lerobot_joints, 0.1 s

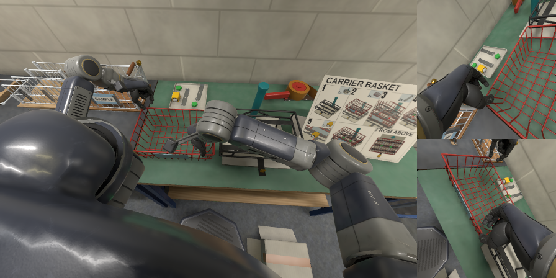R joints -13 69 -74 97 50 -89 45, 301 176 144, -10 -15 -98, 55 81 -19, 24, tips 15 27 124, 21 66 125, 4 66 125, -12 67 122, -27 69 109. L joints 100 58 -66 96 77 -82 -23, 387 474 141, -3 -9 -100, -99 15 1, 12, tips 15 -28 124, 15 -66 125, 6 -44 75, -10 -40 66, -21 -39 59. Torso joints 618. Base. Head 28 58. Camera 94 35 615, 47 24 -85, 46 -89 0
{"right_j1.pos": -12.8, "right_j2.pos": 68.6, "right_j3.pos": -74.3, "right_j4.pos": 96.7, "right_j5.pos": 50.4, "right_j6.pos": -88.6, "right_j7.pos": 44.8, "right_grip.pos": 25, "right_thumb_x.pos": 14.8, "right_thumb_y.pos": 27.5, "right_thumb_z.pos": 124.3, "right_index_x.pos": 21.0, "right_index_y.pos": 65.7, "right_index_z.pos": 125.2, "right_middle_x.pos": 4.1, "right_middle_y.pos": 66.5, "right_middle_z.pos": 124.9, "right_ring_x.pos": -12.4, "right_ring_y.pos": 66.9, "right_ring_z.pos": 121.7, "right_little_x.pos": -27.3, "right_little_y.pos": 69.2, "right_little_z.pos": 109.2, "left_j1.pos": 100.2, "left_j2.pos": 57.6, "left_j3.pos": -66.0, "left_j4.pos": 95.5, "left_j5.pos": 77.1, "left_j6.pos": -82.2, "left_j7.pos": -22.8, "left_grip.pos": 12, "left_thumb_x.pos": 14.9, "left_thumb_y.pos": -27.8, "left_thumb_z.pos": 124.5, "left_index_x.pos": 15.3, "left_index_y.pos": -65.6, "left_index_z.pos": 125.3, "left_middle_x.pos": 6.5, "left_middle_y.pos": -43.8, "left_middle_z.pos": 74.9, "left_ring_x.pos": -10.0, "left_ring_y.pos": -40.1, "left_ring_z.pos": 66.4, "left_little_x.pos": -21.0, "left_little_y.pos": -38.7, "left_little_z.pos": 59.4, "t1.pos": 618.4, "forward.pos": 0.0, "left.pos": 0.0, "turn_left.pos": 0.0, "pan.pos": 27.5, "tilt.pos": 58.1}

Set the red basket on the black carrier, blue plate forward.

{"right_j1.pos": -15.9, "right_j2.pos": 69.8, "right_j3.pos": -74.1, "right_j4.pos": 93.9, "right_j5.pos": 49.8, "right_j6.pos": -91.9, "right_j7.pos": 53.0, "right_grip.pos": 25, "right_thumb_x.pos": 14.6, "right_thumb_y.pos": 27.5, "right_thumb_z.pos": 124.6, "right_index_x.pos": 20.9, "right_index_y.pos": 65.9, "right_index_z.pos": 125.2, "right_middle_x.pos": 4.1, "right_middle_y.pos": 66.6, "right_middle_z.pos": 124.9, "right_ring_x.pos": -12.5, "right_ring_y.pos": 67.4, "right_ring_z.pos": 121.8, "right_little_x.pos": -27.2, "right_little_y.pos": 69.0, "right_little_z.pos": 109.2, "left_j1.pos": 99.4, "left_j2.pos": 53.9, "left_j3.pos": -64.8, "left_j4.pos": 100.7, "left_j5.pos": 67.2, "left_j6.pos": -82.1, "left_j7.pos": -12.5, "left_grip.pos": 13, "left_thumb_x.pos": 14.8, "left_thumb_y.pos": -27.5, "left_thumb_z.pos": 124.5, "left_index_x.pos": 15.1, "left_index_y.pos": -66.3, "left_index_z.pos": 125.6, "left_middle_x.pos": 6.4, "left_middle_y.pos": -43.7, "left_middle_z.pos": 74.9, "left_ring_x.pos": -10.0, "left_ring_y.pos": -40.8, "left_ring_z.pos": 66.3, "left_little_x.pos": -20.6, "left_little_y.pos": -38.7, "left_little_z.pos": 59.3, "t1.pos": 617.8, "forward.pos": -0.1, "left.pos": 0.0, "turn_left.pos": 0.0, "pan.pos": 27.5, "tilt.pos": 58.1}
